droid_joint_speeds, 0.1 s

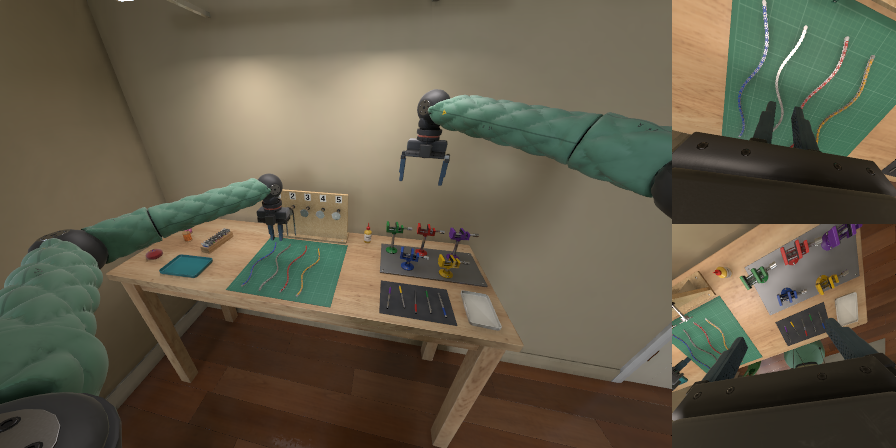R joints 106 13 -91 67 -77 98 -125, 914 61 362, 0 0 -100, 0 -100 0, 110. L joints 70 69 -67 99 83 -95 44, 751 544 116, -1 1 -100, 29 -96 -1, 23. Torso joints 605. Camera 148 41 591, 81 34 -49, 38 -92 0

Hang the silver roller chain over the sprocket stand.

[0.00, 0.00, 0.00, 0.00, 0.00, 0.00, 0.00, 0.00, -0.13, 0.08, 0.01, 0.12, -0.02, 0.09, 0.79, 0.79, 0.000]
